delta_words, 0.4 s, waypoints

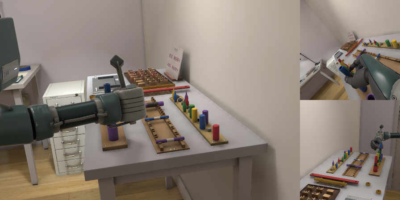R -136 252 868, -73 27 63, 66 1 76, 5, tips 15 33 125, 16 61 125, 6 45 62, -10 43 56, -22 42 51. Base. Camera 1177, -2 30 95, 100 7 0

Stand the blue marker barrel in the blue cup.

R down 10 near 1 tipaway 0 close 5t501510497i501491497m500500500r500500500l501499500 B500500500
